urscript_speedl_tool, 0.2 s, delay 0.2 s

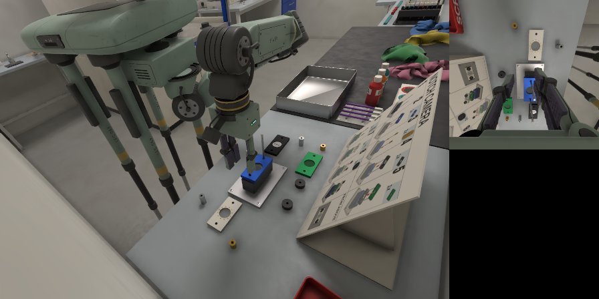R -18 356 374, 0 100 1, -80 -1 60, 38. Base. Camera 532, -10 64 76, 99 16 0

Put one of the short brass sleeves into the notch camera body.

speedl(in_tool([0.197, -0.051, 0.189, 0.00, 0.00, 0.00]), a=5)
rq_move(195)
set_base([0.000, 0.000, 0.00])
